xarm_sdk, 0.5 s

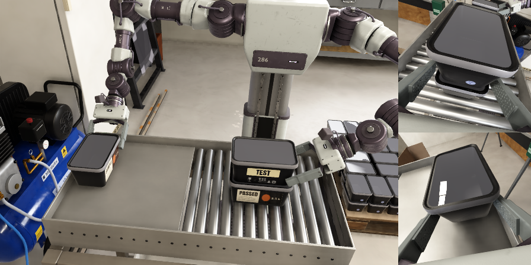R 431 -549 51, 86 5 -50, 5 -100 0, 102. L 521 33 112, 10 -85 -51, -99 -9 -4, 104. Camera 1259 -102 736, -80 -13 -58, -16 99 1
right.set_servo_cartesian([430.9, -548.6, 50.7, -179.7, -60.0, 2.8])
right.set_gripper_position(834)
left.set_servo_cartesian([520.7, 33.3, 111.8, -175.2, -59.2, -88.8])
left.set_gripper_position(850)

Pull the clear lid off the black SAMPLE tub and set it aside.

right.set_servo_cartesian([430.8, -548.8, 50.4, -179.9, -60.2, 3.0])
right.set_gripper_position(523)
left.set_servo_cartesian([518.7, 46.4, 117.2, -175.1, -59.3, -88.9])
